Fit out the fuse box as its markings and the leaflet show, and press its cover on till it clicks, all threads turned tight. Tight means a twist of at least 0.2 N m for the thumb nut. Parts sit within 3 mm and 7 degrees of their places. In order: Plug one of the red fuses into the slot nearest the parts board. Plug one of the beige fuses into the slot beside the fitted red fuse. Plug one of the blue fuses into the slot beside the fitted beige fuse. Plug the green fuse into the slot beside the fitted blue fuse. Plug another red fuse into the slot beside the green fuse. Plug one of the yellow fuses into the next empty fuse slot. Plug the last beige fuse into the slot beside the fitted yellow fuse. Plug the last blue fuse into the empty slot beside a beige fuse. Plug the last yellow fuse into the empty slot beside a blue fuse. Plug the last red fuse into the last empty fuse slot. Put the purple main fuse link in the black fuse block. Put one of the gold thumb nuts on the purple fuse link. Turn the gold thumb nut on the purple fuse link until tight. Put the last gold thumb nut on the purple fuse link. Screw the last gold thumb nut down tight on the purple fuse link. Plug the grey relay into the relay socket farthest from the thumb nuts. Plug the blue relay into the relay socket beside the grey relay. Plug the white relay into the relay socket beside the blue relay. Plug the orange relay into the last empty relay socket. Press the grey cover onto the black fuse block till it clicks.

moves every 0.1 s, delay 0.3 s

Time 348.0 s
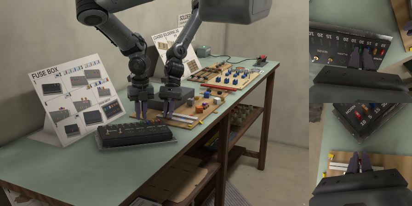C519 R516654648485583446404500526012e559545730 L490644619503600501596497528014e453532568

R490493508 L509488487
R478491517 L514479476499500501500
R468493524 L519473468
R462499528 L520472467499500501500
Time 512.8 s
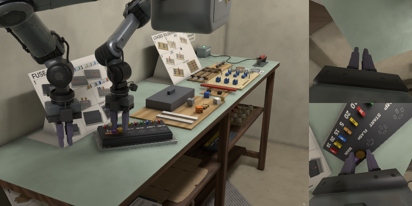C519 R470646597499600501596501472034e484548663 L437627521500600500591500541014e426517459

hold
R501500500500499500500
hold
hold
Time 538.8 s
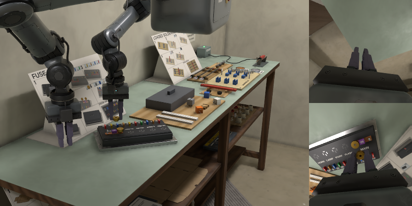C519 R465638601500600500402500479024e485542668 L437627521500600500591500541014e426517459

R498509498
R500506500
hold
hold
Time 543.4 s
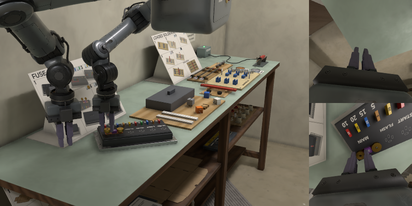C519 R459647594501600500599499488023e484552658 L437627521500600500591500541014e426517459

R500499502500556500500e502501501
R501499502500556500500e501500501
R501499501501555500500
R501499501501551500500e506508499
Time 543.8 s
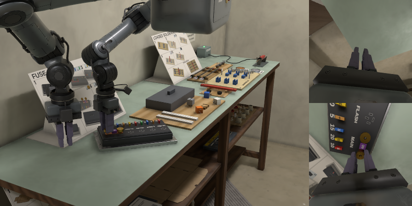C519 R459647594501600500548500412023e484553659 L437627521500600500591500541014e426517459

R501499501500532500500
R501499501500511500500
hold
R501499500500500500500
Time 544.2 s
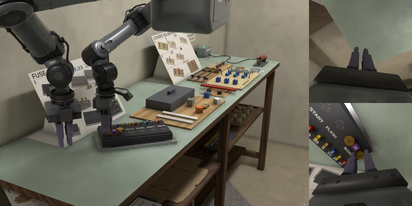C519 R459647594500600500478500402023e486555658 L437627521500600500591500541014e426517459

hold
R500500500
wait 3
R500500500500500500510
hold
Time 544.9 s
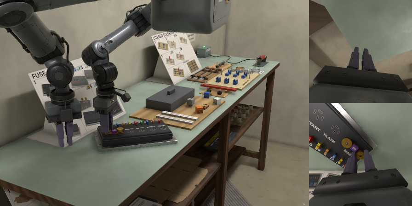C519 R459647594500600500468500405023e487556658 L437627521500600500591500541014e426517459

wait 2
R500500500500498500500
R500500500500480500500
R501499500500457500500
R500499500500445500500e489485501
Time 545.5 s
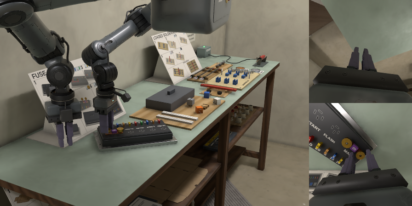C519 R459647594500600500468500405033e487556658 L437627521500600500591500541014e426517459

R500499500500442500500
R500500500500442500500
R500500500500442500500e487483499
R500500500500442500500
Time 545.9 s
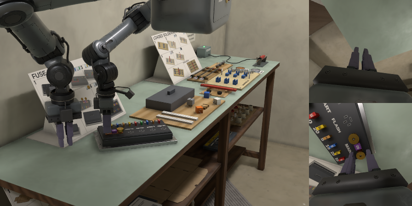C519 R459647595500600500532500405033e482550658 L437627521500600500591500541014e426517459

R500500500500442500500
R501500500500442500500e487482496
R500499500500442500500
R499499500500442500500
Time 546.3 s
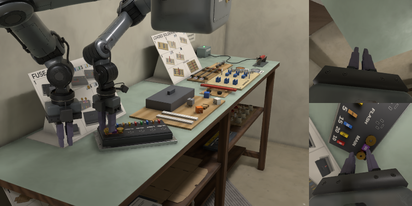C519 R459647595500600500589500455033e478545658 L437627521500600500591500541014e426517459

R500500500500442499500e487481492
R501500500500442499500
R500500500500442500500
R500500500499441500500
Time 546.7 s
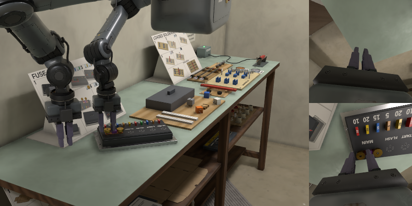C519 R459646594500600500591500541033e473537655 L437627521500600500591500541014e426517459

R500500500500441500500e493488493
R500499500500442500500e498497497
R500500500500442500500e501502501
R500500500500442500500e501501502
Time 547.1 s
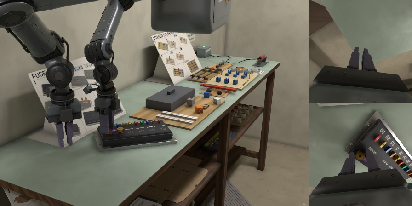C519 R459647595500600500526500597033e468529651 L437627521500600500591500541014e426517459

R500500500500442500500e499499499
R500500500500442499500e500500500
R500500500500442499500e500500500
R500500500500442500500e499498499
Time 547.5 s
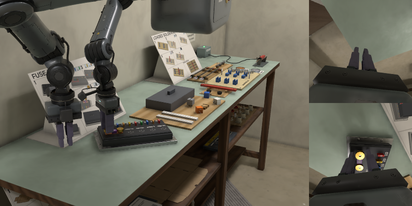C519 R459646594500600500433500574033e467528650 L437627521500600500591500541014e426517459

R500500500500442500500e499498500
R500500500499442500500
R500500500499443500467
R499500500500461500500
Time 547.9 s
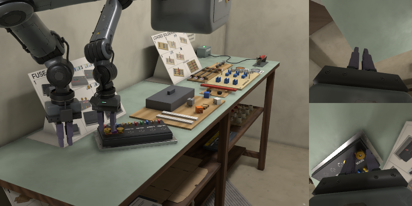C519 R459647595501600501400500506033e467528650 L437627521500600500591500541014e426517459

R500500500500485500500
hold
hold
hold
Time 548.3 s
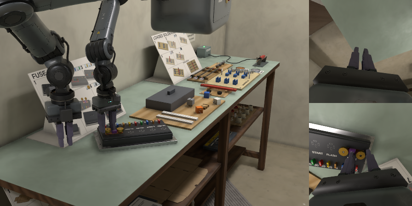C519 R459647594500600500424500435033e464524647 L437627521500600500591500541014e426517459

R500500501501502500500
R500500500500520500500e506511508
R500500500500543500500e516526520
R500500500500555500500
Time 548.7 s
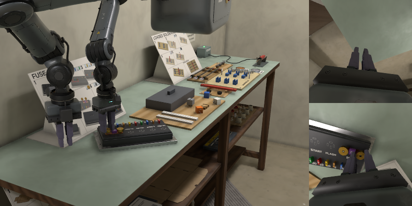C519 R459647594500600500425500434025e464524646 L437627521500600500591500541014e426517459

R500500500500558500500
R500500500500558500500
R500499500500558500500
R500499500500558500500
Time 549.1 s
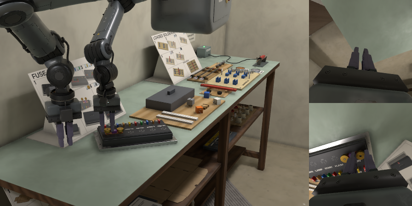C519 R459647594500600501400500492025e469532652 L437627521500600500591500541014e426517459

R499499500500559500500
R499499500500558500500e511513506
R499499500500558501500
R499499500500558501500e510512504
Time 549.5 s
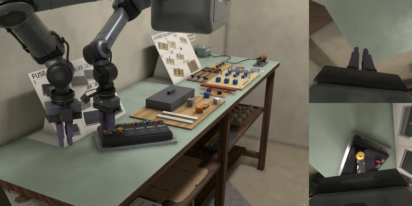C519 R459647594501600500440500580025e476542657 L437627521500600500591500541014e426517459

R499499501500558500500
R499499501500558500500
R499499501500559500500
R499499501500559500500
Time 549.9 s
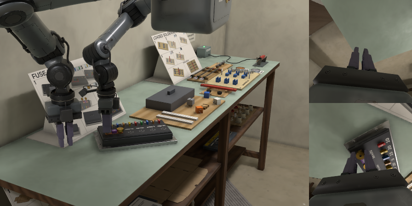C519 R459647594501600500512500599025e480547658 L437627521500600500591500541014e426517459

R499499501500558500500e506507500
R499499501501558500500e498498500
R499499501501558500500e498498500
R499499501500558500500e499499500
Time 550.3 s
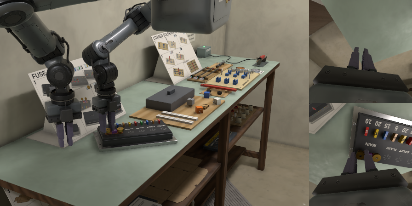C519 R459647594500600499585500553025e485554659 L437627521500600500591500541014e426517459

R499499501500558500500e498498500
R499499501501558500500e500500499
R499499501501558500500e499499499
R500499501500558500500e499499500
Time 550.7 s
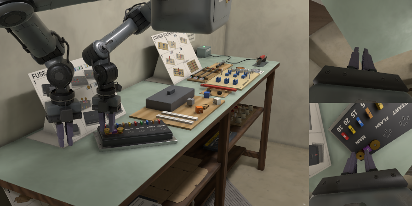C519 R459647594500600499595500468025e485553659 L437627521500600500591500541014e426517459

R500499501500559500500e499499501
R500499501500558500500
R500499501500556500500e508510499
R500499501500539500500
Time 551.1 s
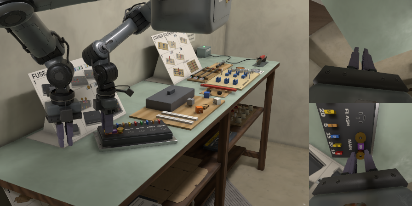C519 R459647594500600500535500406025e485553659 L437627521500600500591500541014e426517459

hold
R500499501500503500500
hold
hold
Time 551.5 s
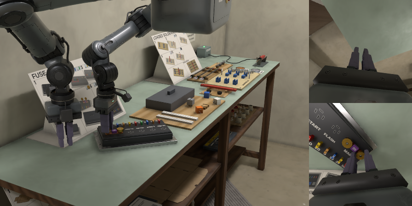C519 R459647594500600500469500405025e487556658 L437627521500600500591500541014e426517459

R500499501500499500510
R500499501500499500508
hold
hold
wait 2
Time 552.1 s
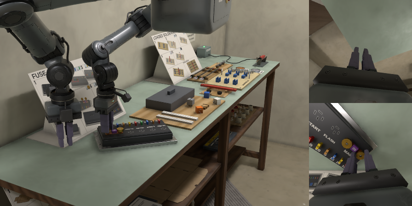C519 R459647594500600500468500405025e487557658 L437627521500600500591500541014e426517459

R500500499500498500500
R500500499500480500500
R500500499500457500500
R500500500500445500500e488485501
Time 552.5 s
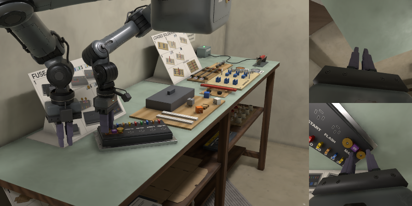C519 R459647595500600500469500405033e487556659 L437627521500600500591500541014e426517459

R500500500500442500500
R500500500500442500500
R501500500500442500500e488484499
R500499500500442500500
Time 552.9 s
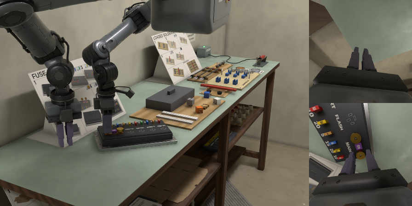C519 R459647595500600500532500405033e484553659 L437627521500600500591500541014e426517459

R499499500500442500500
R500500500500441500500e487482496
R501500500500441500500
R500500500500442500500
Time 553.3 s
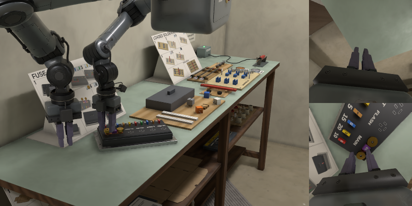C519 R459646595500600500594500465033e479546658 L437627521500600500591500541014e426517459

R500500500500442500500e487481493
R500500500500442500500
R500499500500442500500
R500500500500442500500e487480488
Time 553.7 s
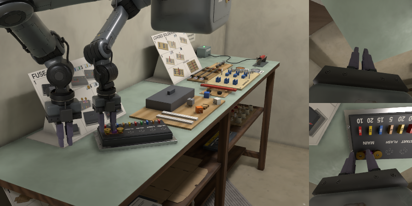C519 R459647594500600500580500560033e472536655 L437627521500600500591500541014e426517459

R500500500500442500500e491486491
R500499501500442500500e496493496
R501500501500442499500e499499499
R500500500500442500500e501503500
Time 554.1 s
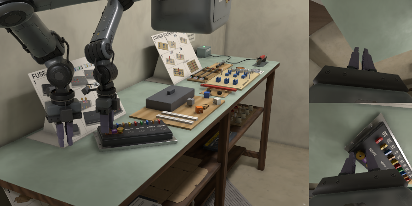C519 R459647594500600500515500599033e468530651 L437627521500600500591500541014e426517459

R500500499500442500500e501502501
R500500500500442500500e499499498
R500500500500442500500e499498499
R500500500500442500500e500500500
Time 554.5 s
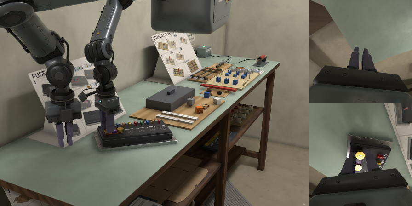C519 R459646594500600500433500574033e467529650 L437627521500600500591500541014e426517459

R500500500500442500500e500500500
R500500500500441499500e499497500
R500500500500443499467
R499500500500462500500
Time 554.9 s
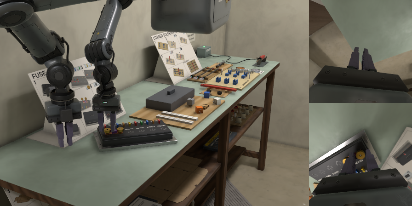C519 R459647595500600501400500496033e467528650 L437627521500600500591500541014e426517459

R499500500500485500500
hold
hold
hold
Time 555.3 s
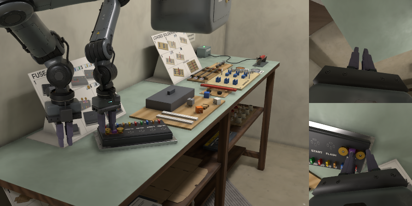C519 R459647594500600501425501434029e465526648 L437627521500600500591500541014e426517459

R501500500500502500500
R501500500500520500500
R501500500500543500500
R500500500500555500500
R500500500500558500500
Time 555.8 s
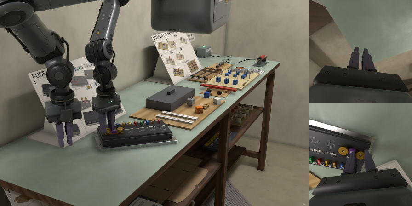C519 R459647594500600501425501434025e465525648 L437627521500600500591500541014e426517459

R500500500500558500500
R500499500500558500500
R499499500500558501500
R499499500500558501500
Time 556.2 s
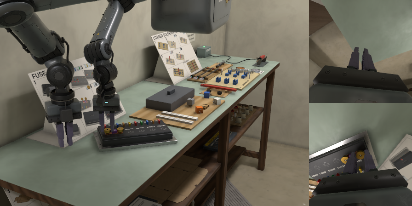C519 R459647595501600501400501504025e470533653 L437627521500600500591500541014e426517459

R499499500500559501500
R499499500500559500500
R499499500500558500500e511514504
R499499500500558501500
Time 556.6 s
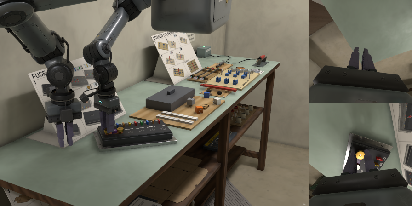C519 R459647594501600500439500579025e476541657 L437627521500600500591500541014e426517459

R498499501500558501500
R498499501500558500500
R498499501500558500500
R499499501500558500500e504504500
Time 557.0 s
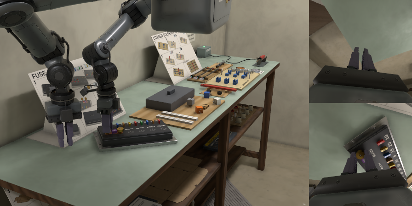C519 R459647594501600500523500597025e481548658 L437627521500600500591500541014e426517459

R499499501500559500500e499499500
R499499502501559500500e499499500
R499499502501558500500e498498500
R499499502501558500500e500500500
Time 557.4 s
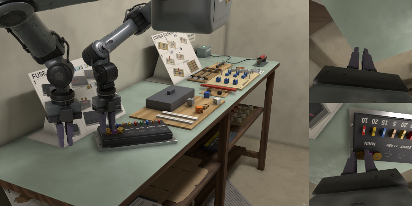C519 R459647594500600499590500544025e485554659 L437627521500600500591500541014e426517459

R500499502500558500500e499499500
R500499502500558500500e500500500
R500499502501558500500e498499499
R500499501501558500500
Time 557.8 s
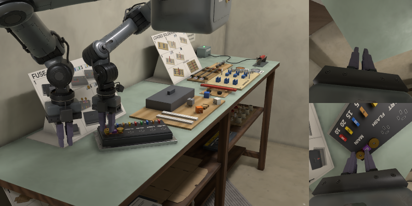C519 R459647594500600500591500457025e485554659 L437627521500600500591500541014e426517459

R500499501500558500500e507509499
R500499501500557500500
R500499501500538500500
R500499501500515500500
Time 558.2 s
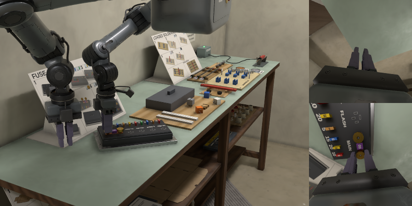C519 R459647594500600500525500403025e486555658 L437627521500600500591500541014e426517459

hold
hold
R500499501500500500510
R500499500500500500508
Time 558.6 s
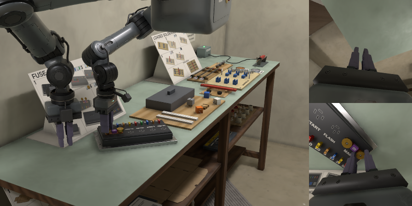C519 R459647594500600501469501405025e489558658 L437627521500600500591500541014e426517459

hold
hold
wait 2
R500500500500491500500
R500500500500468500500e492489502
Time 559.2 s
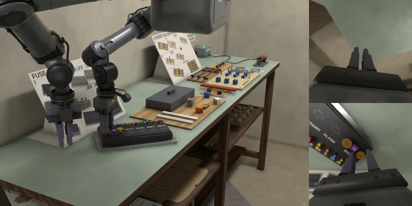C519 R459647594500600501468501405034e489558658 L437627521500600500591500541014e426517459

R500500500500449500500e481476502
R500500500500443499500
R500499500500442499500e485481499
R501500500500442499500
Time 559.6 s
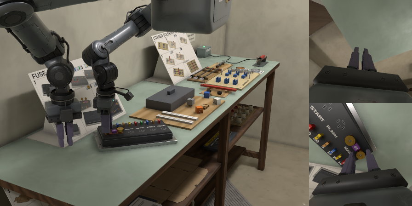C519 R459647594500600500500500400033e487556658 L437627521500600500591500541014e426517459

R500500501500442500500
R500500500500442500500
R501500499500442500500
R500500500500442500500
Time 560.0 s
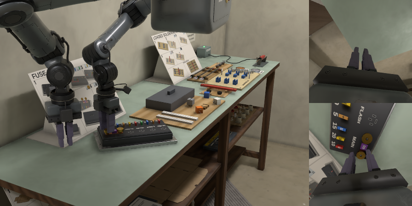C519 R459647595500600501584500446033e479546658 L437627521500600500591500541014e426517459

R500499501500442499500
R500499500500442499500
R500500499500442500500e486481491
R500500500500442500500
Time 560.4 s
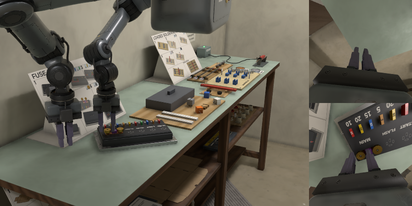C519 R459647595500600500598500520033e475541657 L437627521500600500591500541014e426517459

R500500501500442500500
R500500500500442500500e488480488
R501500500500442500500e492487491
R500499500500442500500e497494497
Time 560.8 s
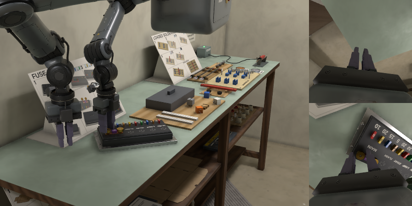C519 R459647595500600501547499589033e470533653 L437627521500600500591500541014e426517459

R501500500500442499500e501502501
R499500500500441500500e501501501
R500500500500441500500e500500500
R500500500500442500500e500500500
